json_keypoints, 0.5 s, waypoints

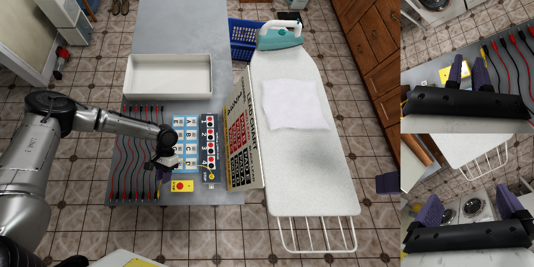R 355 -376 477, 0 0 -100, 0 -100 0, 94. L 260 180 134, -78 -12 -62, 13 93 -35, 20. Head 17 69. Camera 213 17 850, 34 11 -93, 30 -96 0
{"right": {"points": [355.3, -375.7, 596.9, 355.2, -318.6, 476.9, 355.3, -432.6, 476.8]}, "left": {"points": [353.0, 195.3, 207.8, 262.4, 199.1, 126.7, 257.2, 161.5, 140.7]}, "head": [0.301, 1.201]}

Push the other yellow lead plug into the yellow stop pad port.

{"right": {"points": [355.3, -375.6, 596.8, 355.1, -318.5, 476.8, 355.3, -432.5, 476.7]}, "left": {"points": [335.7, 235.4, 123.1, 227.9, 224.7, 67.6, 239.2, 185.8, 67.9]}, "head": [0.303, 1.201]}
